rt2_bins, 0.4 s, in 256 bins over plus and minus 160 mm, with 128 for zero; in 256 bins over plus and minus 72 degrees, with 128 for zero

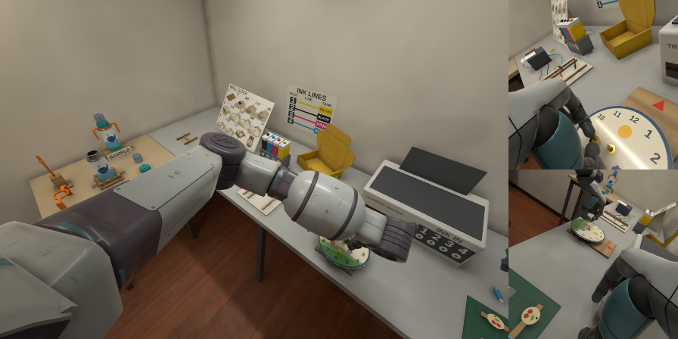R 654 -558 137, -11 4 -99, 18 98 2, 27, tips 22 25 153, 22 90 155, 9 54 93. L 615 -101 71, 9 -8 -99, -64 -77 0, 2, tips 25 -41 134, 27 -71 136, 9 -55 84. Base. Camera 150 33 718, 69 29 -66, 39 -92 0

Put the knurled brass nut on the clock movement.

0 128 128 128 128 128 128 197 128 128 128 128 128 128 128 128 128 130 125 126 128 127 128 254 128 128 128 128 128 128 128 128 128 128 128 128
